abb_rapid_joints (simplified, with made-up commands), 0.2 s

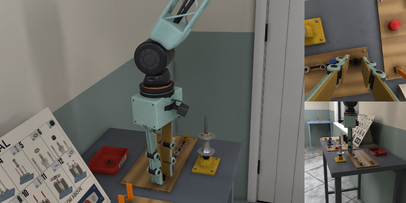R joints -2 49 95 0 36 -161, 863 28 40, 0 0 -100, 30 96 0, 34. Torso joints 164. Camera 548 861 612, 34 -86 -37, -94 -35 -6
MoveAbsJ [-1.9,49.2,94.9,-0.1,35.9,-160.8], v10, fine, tool0;
g_MoveTo 34.2;
Set_torso [164.0];

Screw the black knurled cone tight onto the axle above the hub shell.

MoveAbsJ [-1.9,49.2,94.9,-0.1,36.0,-160.8], v10, fine, tool0;
g_MoveTo 11.2;
